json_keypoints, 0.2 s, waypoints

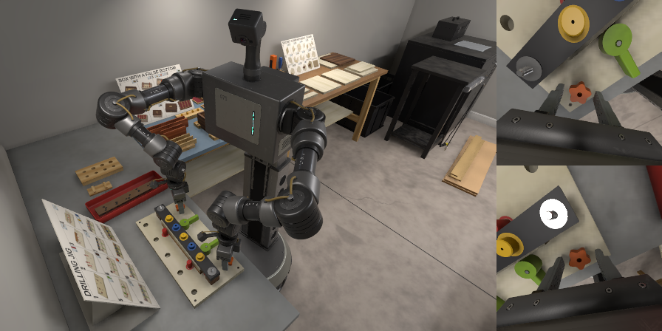R 369 -116 43, 0 0 -100, -49 -87 0, 58. L 435 210 43, 0 0 -100, -90 -44 0, 56. Base. Camera 867 587 948, -63 -45 -63, -61 79 4
{"right": {"points": [368.8, -115.3, 163.0, 387.8, -81.3, 42.9, 349.5, -149.7, 43.1]}, "left": {"points": [435.2, 210.5, 163.2, 401.1, 193.4, 43.2, 469.2, 226.8, 43.1]}, "base": [0.0, 0.0, 0.000]}

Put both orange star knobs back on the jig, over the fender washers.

{"right": {"points": [367.3, -114.9, 156.3, 386.6, -80.9, 36.3, 348.4, -149.2, 36.3]}, "left": {"points": [433.7, 211.7, 155.5, 399.8, 194.4, 35.5, 468.0, 227.7, 35.5]}}
